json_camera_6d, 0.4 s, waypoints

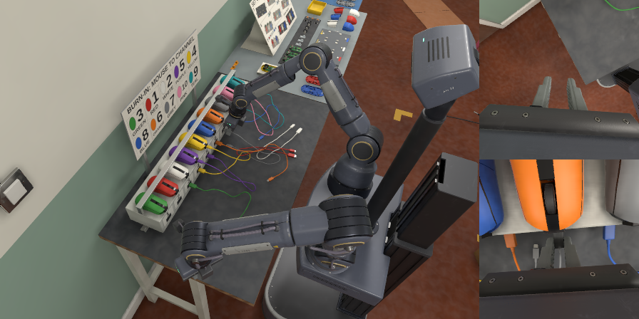R -42 -124 1542, -23 53 82, 40 -72 57, 15. L -106 301 966, -6 55 83, 85 -41 33, 25. Base. Camera 1187, 2 -61 -79
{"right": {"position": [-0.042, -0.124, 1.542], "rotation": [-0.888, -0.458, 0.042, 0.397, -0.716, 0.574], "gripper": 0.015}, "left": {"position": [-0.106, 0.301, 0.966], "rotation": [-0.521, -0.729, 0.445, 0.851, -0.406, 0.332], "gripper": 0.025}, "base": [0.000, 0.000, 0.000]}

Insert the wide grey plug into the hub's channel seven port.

{"right": {"position": [-0.052, -0.128, 1.545], "rotation": [-0.887, -0.460, 0.038, 0.396, -0.717, 0.574], "gripper": 0.000}, "left": {"position": [-0.106, 0.301, 0.966], "rotation": [-0.521, -0.729, 0.443, 0.851, -0.407, 0.331], "gripper": 0.025}, "base": [0.000, 0.000, 0.000]}
